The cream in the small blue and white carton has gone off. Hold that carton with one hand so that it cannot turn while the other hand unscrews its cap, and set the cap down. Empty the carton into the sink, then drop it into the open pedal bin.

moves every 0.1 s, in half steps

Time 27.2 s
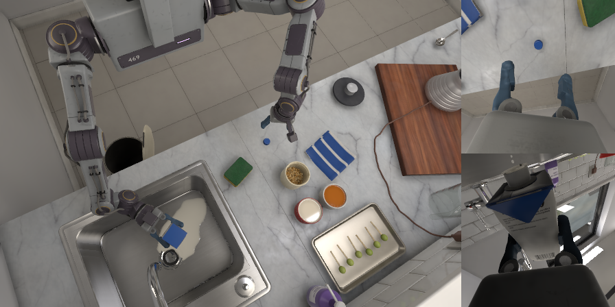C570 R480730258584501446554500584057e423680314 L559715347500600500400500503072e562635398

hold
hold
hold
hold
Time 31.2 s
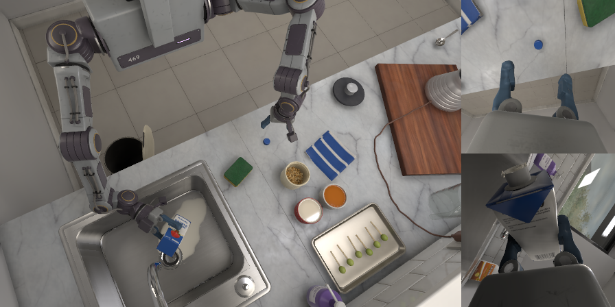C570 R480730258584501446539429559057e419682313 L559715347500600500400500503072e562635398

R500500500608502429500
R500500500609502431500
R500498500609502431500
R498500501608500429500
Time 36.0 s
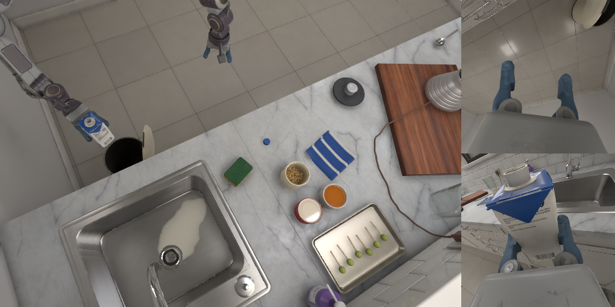C570 R413721339577510437436500423057e342672398 L508715413500600500401500515072e517635463

R500508500e500508500 L500508500e500508500
R500518500e500518500 L500518500e500520500
R500532500e500532500 L500532500e500532500
R500542500e500542500 L500544500e500542500
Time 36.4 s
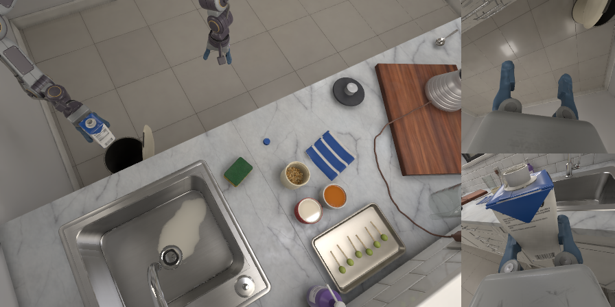C570 R413724339577510437436500423057e342675398 L508718413500600500401500515072e517638464

R500554500e502552499 L500554500e499550498
R500562500e504562500 L500564500e501558497
R500560500e504560500 L500560500e502556499
R500554500e502554499 L500554500e502552499
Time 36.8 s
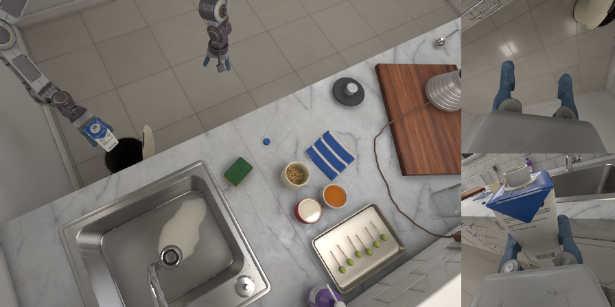C570 R413734339577510437437500423057e343685398 L508728413500600500401500515072e517647463

R500548500e500548500 L500546500e501548502
R500548500e500548500 L500548500e500548500
R500548500e500548500 L500548500e500548500
R500548500e498548501 L500546500e500548500
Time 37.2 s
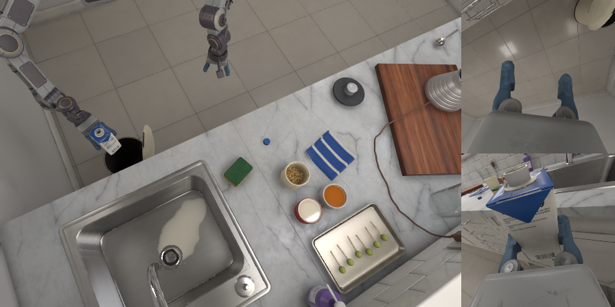C570 R413743339577510437436500423057e343693398 L508737413500600500401500515072e517656463

R500550500e500550500 L500548500e500550500
R500548500e498548501 L500548500e500550500
R500548500e500548500 L500548500e500548500
R500544500e498546501 L500546500e500546500
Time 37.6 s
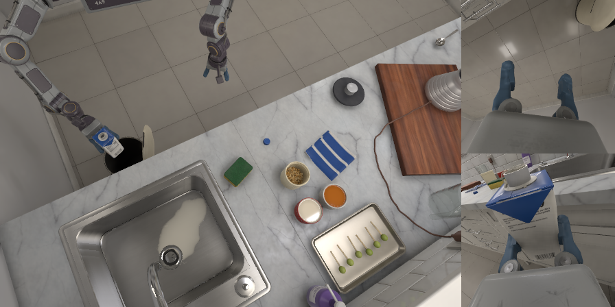C570 R413752339577510437436500423057e343702398 L508745413500600500401500515072e517664463

R500544500e500544500 L500546500e500546500
R500544500e500544500 L500544500e500546500
R500546500e500546500 L500546500e500546500
R500546500e500546500 L500546500e498546501
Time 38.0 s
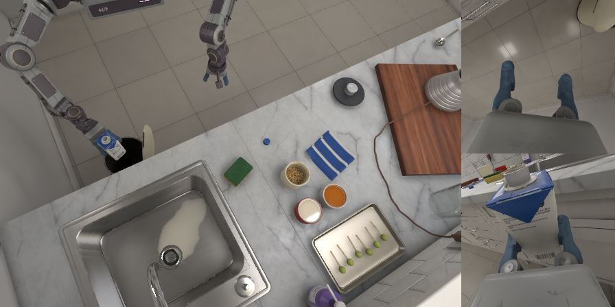C570 R413760339577510437436500423057e343710398 L508753413500600500401500515072e517672463

R500550500e500548500 L500548500e498548501
R500552500e500552500 L500552500e500552500
R500552500e500552500 L500552500e500552500
R500550500e498552501 L500552500e500552500
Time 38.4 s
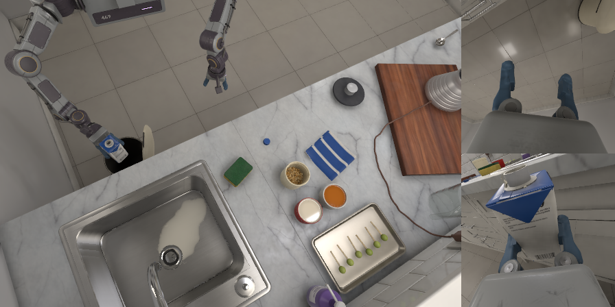C570 R413768339577510437436500423057e343719398 L508762413500600500401500515072e517681463

R500548500e498550501 L500548500e500550500
R500544500e497544499 L500544500e501546502
R500534500e496536500 L500534500e499540503
R500522500e496524500 L500522500e499528503
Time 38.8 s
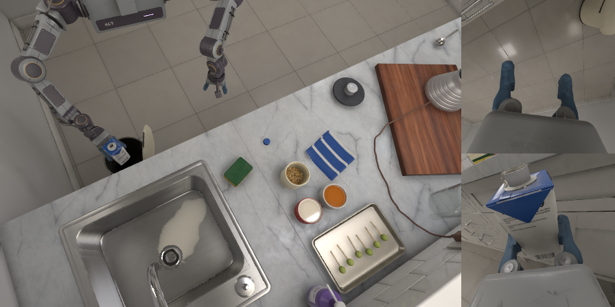C570 R413776339577510437436500423057e343727398 L508770413500600500401500515072e517689463

hold
hold
hold
R500502500
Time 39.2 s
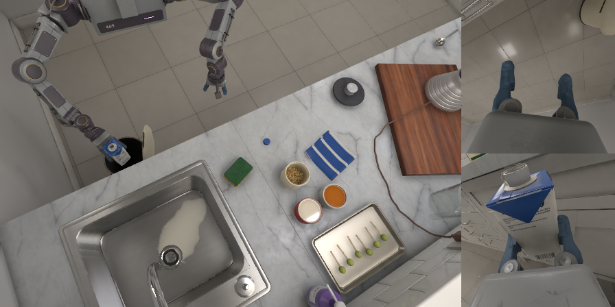C570 R413777339577510437436499423057e342728398 L508771413500600500401500515072e517691464

hold
hold
hold
hold
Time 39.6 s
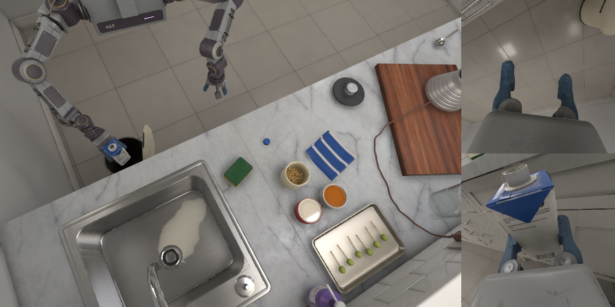C570 R413777339577510437436500423057e342728398 L508771413500600500401500515072e517691464

hold
hold
hold
hold
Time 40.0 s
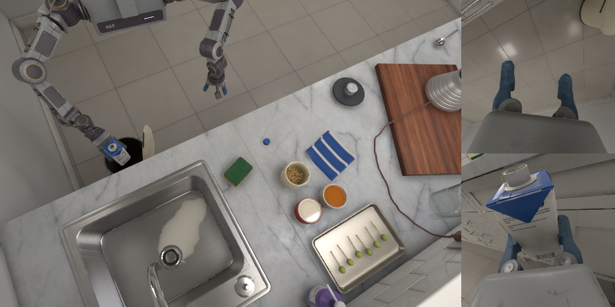C570 R413777339577510437436500423057e342728398 L508771413500600500401500515072e517691464

R494524502504504505500
R489550504508510510500
R480584514514516514500
R473606525518520519500
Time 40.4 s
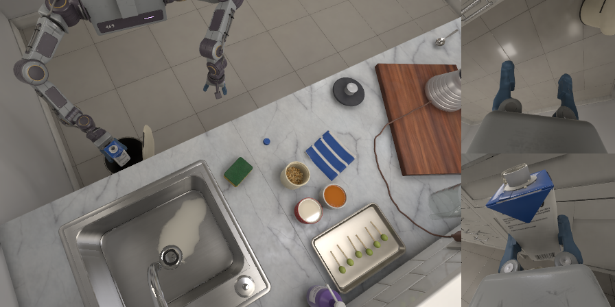C570 R412785340573516434433500426057e343730398 L508771413500600500401500515072e517691464

R465620539521524522500
R460622547523524521500
R459620556522524519500
R459616560522522518500
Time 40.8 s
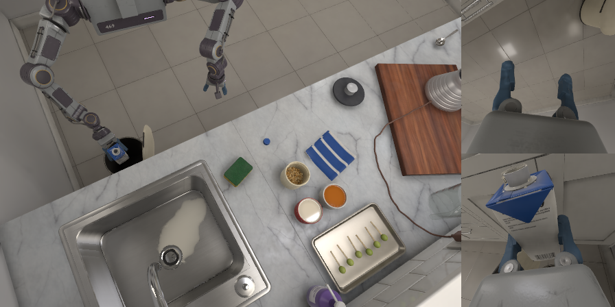C570 R405806347561533427423500436057e344737400 L508771413500600500401500515072e517691464

R459614562522522518500
R458614563523522517500
R459614562523522515500
R459614562525520514500
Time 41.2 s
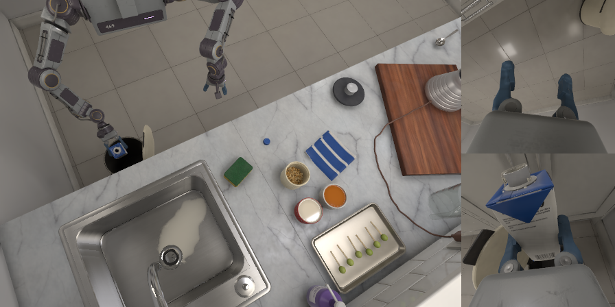C570 R398826358547548426415500447057e346746403 L508771413500600500401500515072e517691464

R463616561525520514500
R464618558525522514500
R469622553524522512500
R473624549526522512500
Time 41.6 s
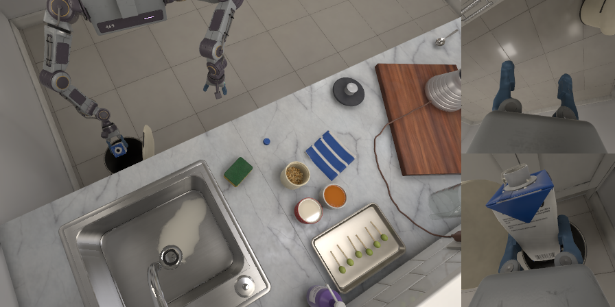C570 R392847368534561429410500457057e350757409 L508771413500600500401500515072e517691464

R478624538526520512500
R483618528525520510500
R487596518520516507500
R492566512515514505500
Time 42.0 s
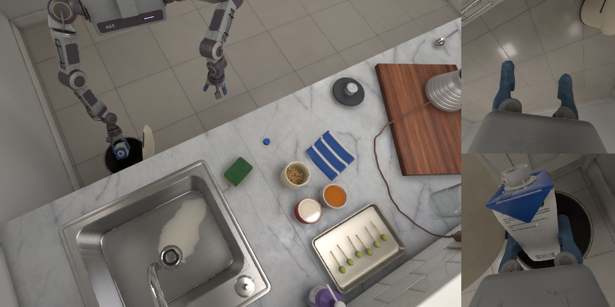C570 R389865373524572434406501467057e360770420 L508771413500600500401500515072e517691464

R496536506
hold
hold
hold
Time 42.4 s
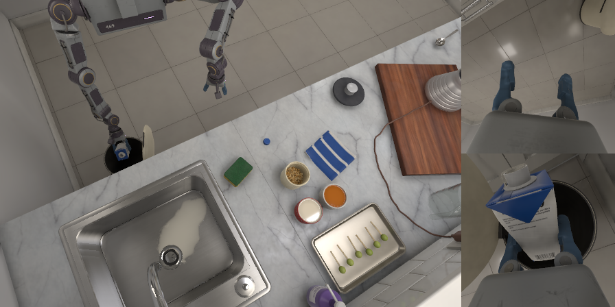C570 R388872374519575437404500471057e365773426 L508771413500600500401500515072e517691464

hold
hold
hold
hold
